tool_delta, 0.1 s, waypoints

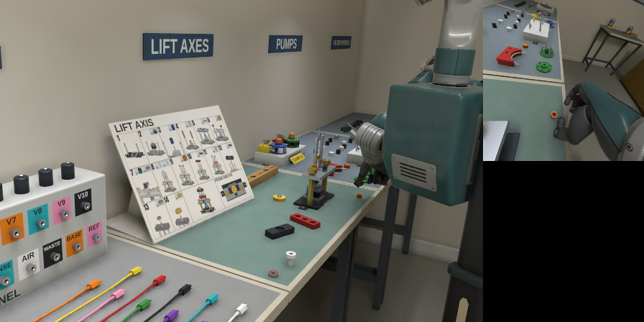R 403 461 1413, -21 94 26, 78 0 63, 15, tips 17 25 106, 17 68 108, 7 44 74, -10 40 66, -21 39 60. Base. Camera 504, 1 27 96, 100 -5 0

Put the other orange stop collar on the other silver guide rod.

R497499509501500497500t500500500i500499501m500500500l500500500 B500499500
